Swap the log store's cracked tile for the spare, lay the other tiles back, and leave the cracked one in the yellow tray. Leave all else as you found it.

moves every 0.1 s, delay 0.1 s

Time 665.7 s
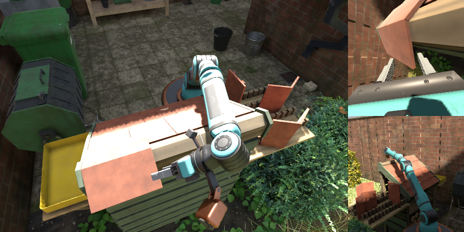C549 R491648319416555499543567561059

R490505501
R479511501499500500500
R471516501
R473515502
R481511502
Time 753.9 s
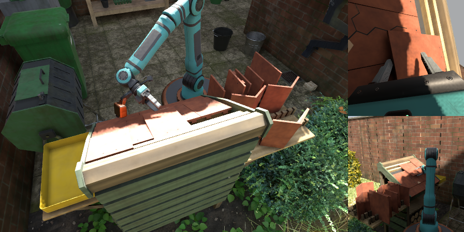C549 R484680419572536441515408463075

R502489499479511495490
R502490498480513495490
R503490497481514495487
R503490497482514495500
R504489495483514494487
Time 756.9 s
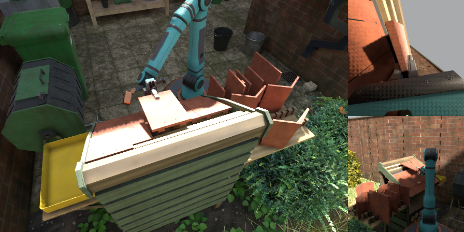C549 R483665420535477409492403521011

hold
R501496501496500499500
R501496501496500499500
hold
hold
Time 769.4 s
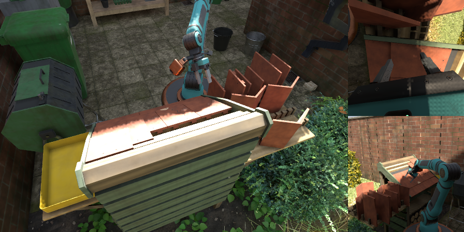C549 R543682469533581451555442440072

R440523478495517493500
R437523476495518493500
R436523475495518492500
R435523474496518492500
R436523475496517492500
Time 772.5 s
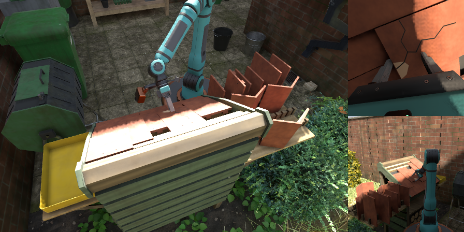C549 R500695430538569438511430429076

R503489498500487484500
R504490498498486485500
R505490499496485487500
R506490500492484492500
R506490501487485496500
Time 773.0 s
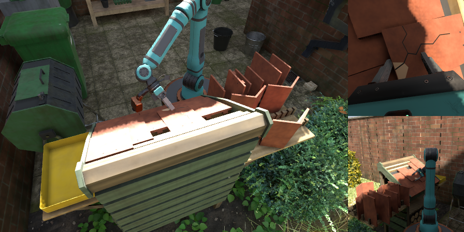C549 R500692431565560453515429431076

R505489503482490496500
R504489504479495494500
R502489505478500493500
R501489505478503494500
R501488504478506494500
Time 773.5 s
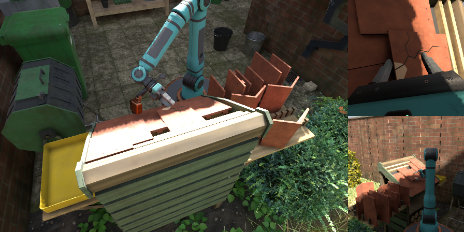C549 R500689434573543447518413454075

R502487504479508495505
R502486502480510495500
R502485501481512496490
R502485499482513496500
R502485498483513496489
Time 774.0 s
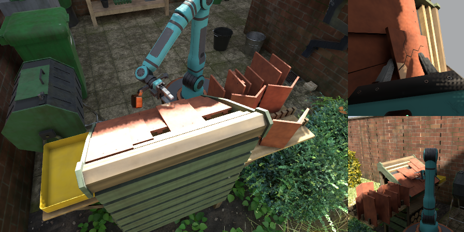C549 R500685436565520427508402480063

R502485497484514496500
R503485496486515496487
R504484494487515496500
R505483492488514495487
R504484491489513495500
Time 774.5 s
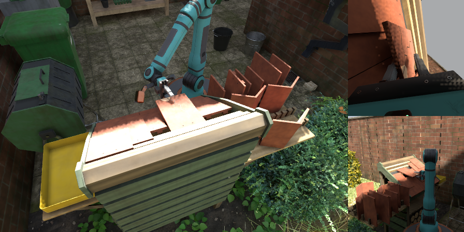C549 R501678434547498412499400502032

R504487491490511495493
R503495493493507497500
R503502495
R502503497
hold
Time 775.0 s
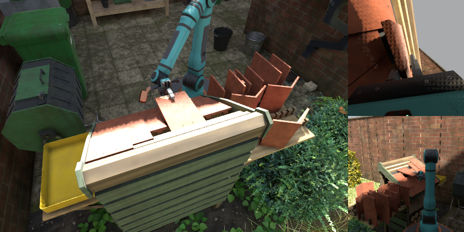C549 R502676431535486407495401513023

hold
R501497500499500500477
hold
hold
R501495501
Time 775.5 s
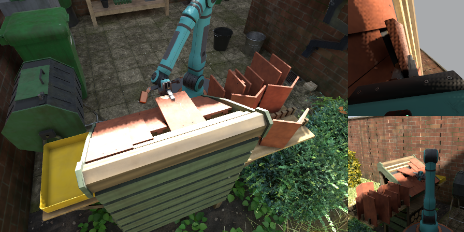C549 R502677430535487407495401512011

hold
R500496502
R499495504
R498489508
R496482512
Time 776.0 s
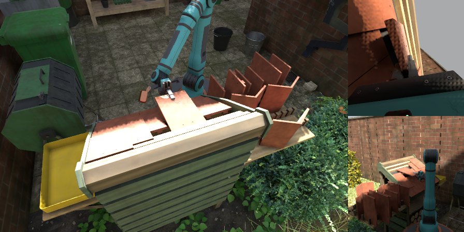C549 R502677431535488407496401511011

R495477515
R495475516496500499500
R497481511
R499489505
hold
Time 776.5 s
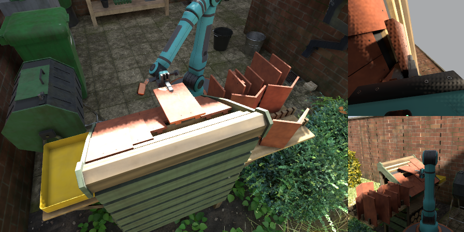C549 R499669437535487407496401512011

hold
R501496501496500498500
hold
hold
R500497501496499499500
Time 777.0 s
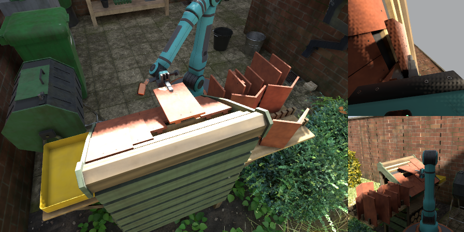C549 R499668437535486407495401513011

hold
R500497500
hold
hold
R501496501
R500495501
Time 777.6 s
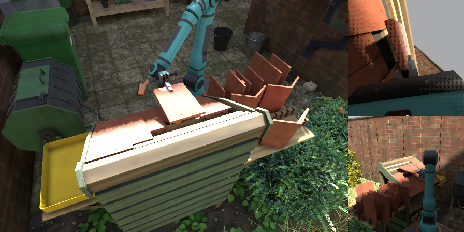C549 R499669437535485408495401514011

hold
hold
hold
R492490502497501499500
R481483503498501498500
R460481499498503497500
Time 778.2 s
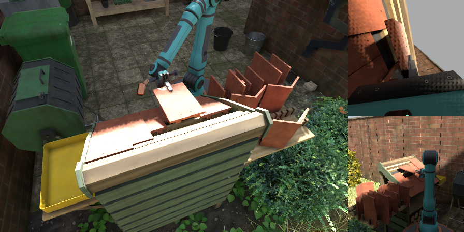C549 R498668437535486408495401513011

R443484493499504496500
R432488488499505495500
R430490487499505495500
R430491487498505494500
R430491486497506494500
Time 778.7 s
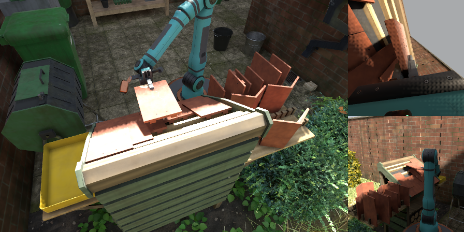C549 R473662433529488405491401510011

R430490485496506493500
R431490485496506494500
R431490484495506494500
R431490483495506495500
R431491482495506495500
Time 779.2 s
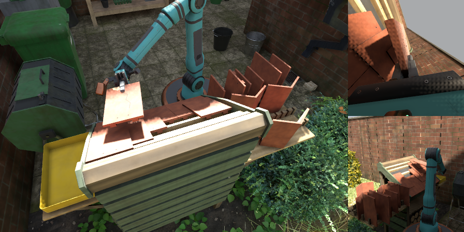C549 R439659426518485403483402512011

R432493481496506496500
R433495480497506498500
R433497480498505500500
R434501478500503502500
R436506476502502503500
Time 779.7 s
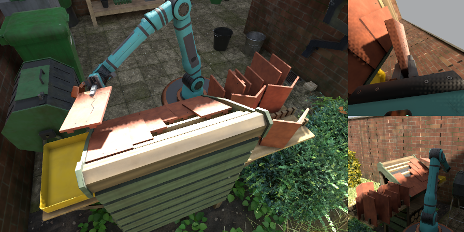C549 R406658416508484402480403514011

R440513472505500505500
R445520468506498506500
R454529463509494508500
R463537459511492508500
R474544458512489509500
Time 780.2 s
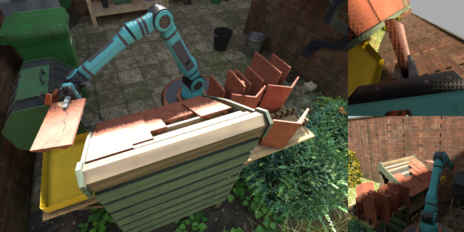C549 R377668402511500401489401499011

R482549458513488509500
R489555462513488509500
R493555466512489508500
R497547475509491505500
R499536484505494503500
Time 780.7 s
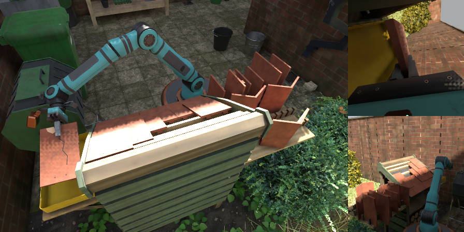C549 R368694383529531409508405470011

R500523492
R501513497498499500500
R501505499
hold
hold
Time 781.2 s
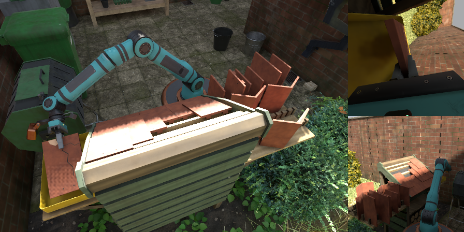C549 R368707378533539414514408463011

R501496501
R501496501498500500500
hold
hold
hold
hold
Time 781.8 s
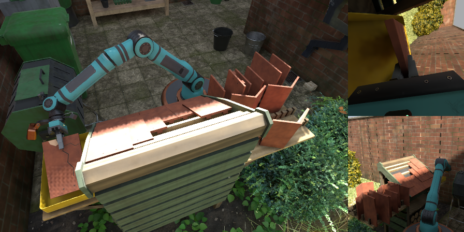C549 R368707378532540414514408463011

hold
R501496500
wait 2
R502511501
R502524502
R502526502
R502517501501500500513
R501505503504500501500
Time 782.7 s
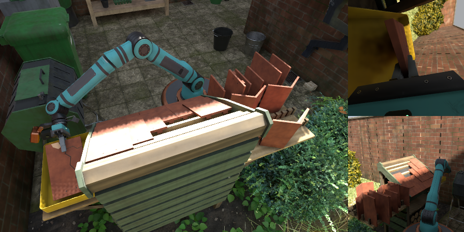C549 R368716379532540414514408463011

R501501505507500503527
R498505508511500504500
R498507510514500505511
R497510512516500506500
R496513514517500507506
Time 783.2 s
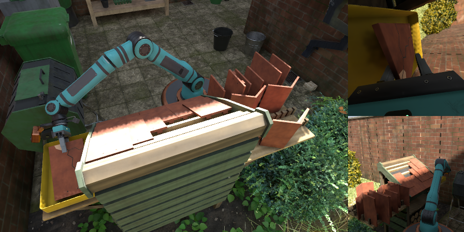C549 R368719380530551419518414452049

R495517516518500507500
R495519516519500507503
R496520515520500508500
R496519513520500508500
R498518510519500507500
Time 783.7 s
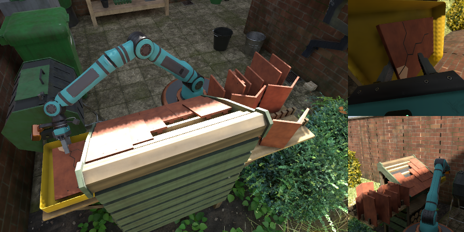C549 R365729388523577440527436428060

R498517508518500507500
R499514505516500506500
R500510503514500506500
R501505501510500504500
R501500501507500503500
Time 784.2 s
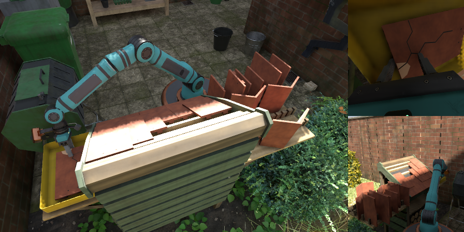C549 R363738391514592463532461414060

hold
R501499500502500501500
hold
hold
hold
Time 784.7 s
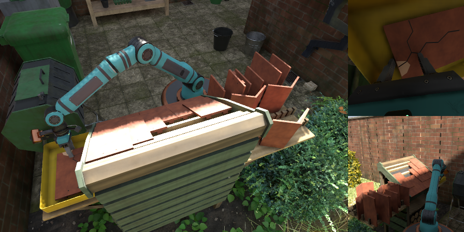C549 R363738391511595470533468411060

hold
hold
R502499501
R502500501
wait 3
R500492503
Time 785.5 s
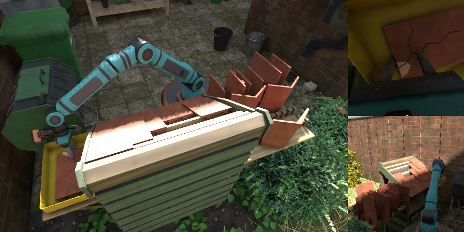C549 R364739392511595470533468411060

R499484505
R499471505
R502460504500499500482
R511449510500497501500
R520443519499494502500
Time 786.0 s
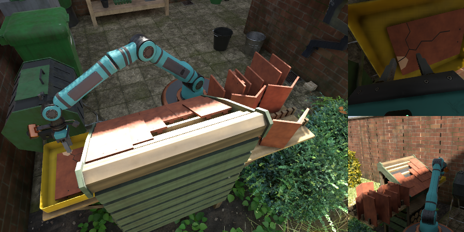C549 R364727393511595470534468412042

R531443528499491503500
R538448533499490503500
R543455534500489502500
R547459534500488502500
R552464533500488502500
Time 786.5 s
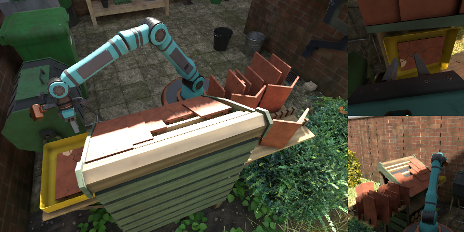C549 R380703407512595470548468418042

R556468532500487503500
R560473530500487503500
R562478528500487502500
R565482526500487501500
R566485524500486501500
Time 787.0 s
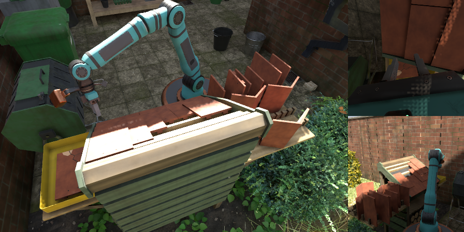C549 R407690422514595472566470431042

R567487522501486501500
R568488521501487502500
R568489520501487502500
R569490519501487501500
R569490519501486501500
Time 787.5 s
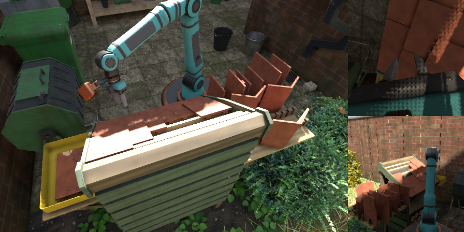C549 R439685433516596476580473447042

R568489518501487501500
R568487519501487502500
R567485518501487502500
R567483519501488502500
R566482519501488502500
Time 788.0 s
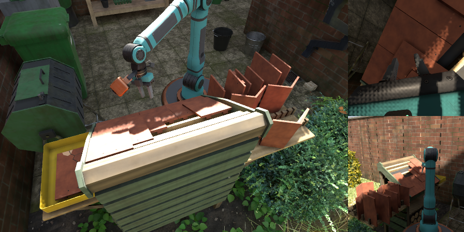C549 R471680442517597482591477466042

R566480520501488502500
R565479520501488502500
R565479521502489503500
R564479521502489503500
R565480521502489503500
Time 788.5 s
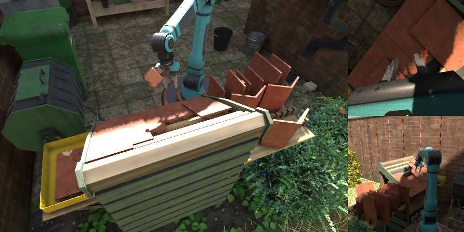C549 R502671452515598487597483484042

R565481521501489503500
R565483521501488503500
R565485521502488503500
R564489519502489503500
R564492517502490503500
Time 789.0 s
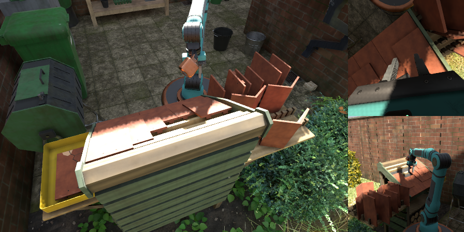C549 R533663462510599493599490502042

R563496516502490502500
R563499514502489502500
R562503513502489502500
R563506513502490503500
R563510514502490503500
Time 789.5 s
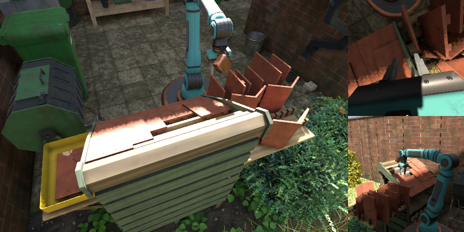C549 R562663470505600497598495520042

R563513515502490503500
R559515516501491502500
R548515515501493501500
R535514512501495501500
R521512507
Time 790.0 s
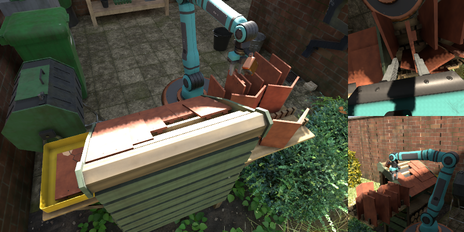C549 R588670477500600499594500534042

R512509504
R505505502500500499500
hold
hold
hold
hold
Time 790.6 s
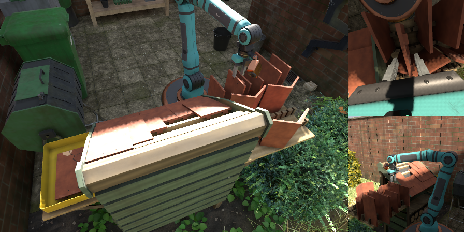C549 R592674478500600500594500535042

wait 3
R500513501
R499525502500500500494
R499526502
R500517501500500500492
R501510501
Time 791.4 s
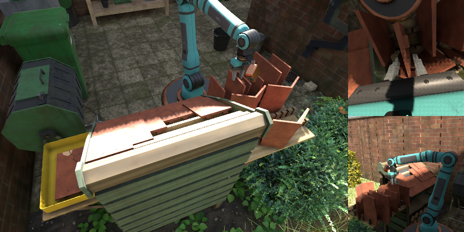C549 R592681479500600500594500535036

R501507501
hold
R500501501
hold
R500499501500500500494
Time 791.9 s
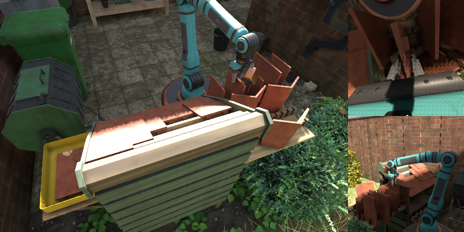C549 R592684478500600500594500535028

hold
hold
hold
R500499501500500500478
hold
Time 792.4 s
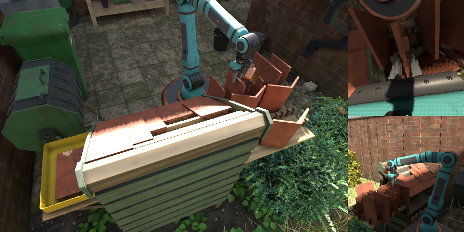C549 R592684478500600500594500535012

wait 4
R500498501
R500494501
R500484501
R501471501
R501457501
R501444502
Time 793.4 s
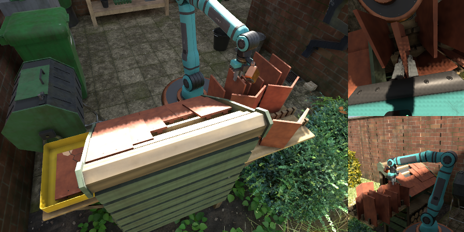C549 R592680479500600501594500535011

R505438508498502501500
R509436514497504503500
R511437520496507504500
R509437523496509504500
R503436522495512504500
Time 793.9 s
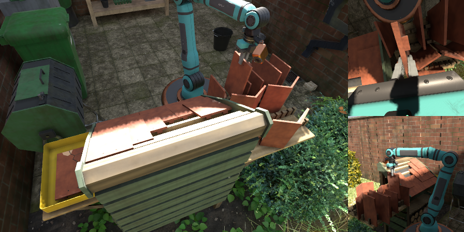C549 R594653483495600499595505531011

R495436517494514505500
R482440504494517505500
R470447490495519505500
R459460477496519505500
R452473468497519505500
